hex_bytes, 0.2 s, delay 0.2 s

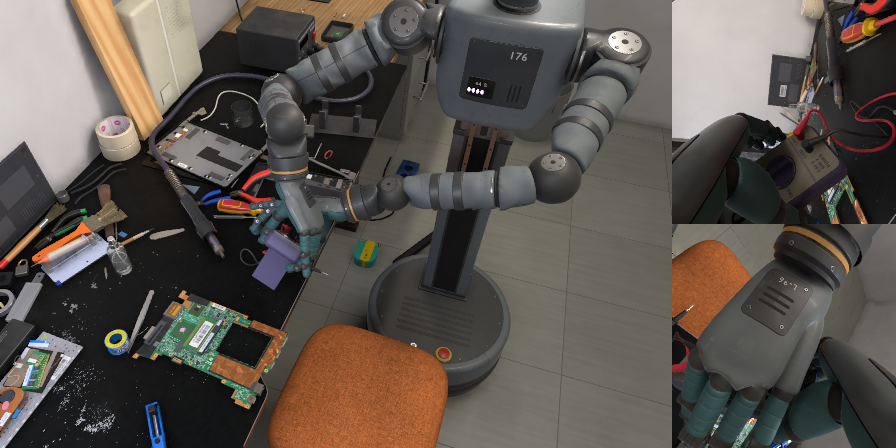R -89 724 601, -52 81 -25, 81 38 -45, 58, tips 18 12 127, 28 90 128, 2 80 130, -13 78 122, -33 108 100. L -87 766 644, -57 67 -48, 79 28 -54, 92, tips 17 5 125, 22 -98 126, 3 -105 128, -14 -107 122, -38 -123 85. Camera 907, 1 74 67, 100 -1 0

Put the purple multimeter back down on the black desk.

8028037FB8008008008E28008008008008008008008008008008008008008008008888DD61F8008008000008017F38068017B27EE800800800800800800800800800
